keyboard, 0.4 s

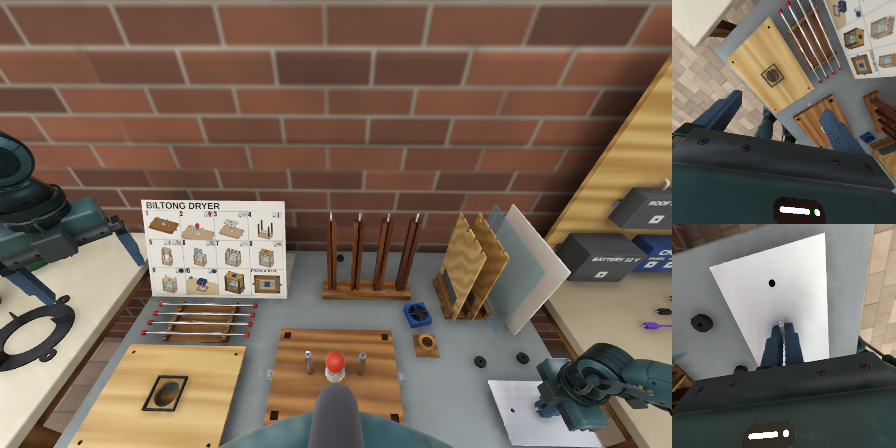R 446 671 183, 1 100 0, -2 0 -100, 5. L -388 340 276, 0 100 0, 77 0 63, 110. Base. Head 0 40. Camera 712, 0 64 77, 100 0 0

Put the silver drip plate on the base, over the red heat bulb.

R> a12 r83 w1 x5
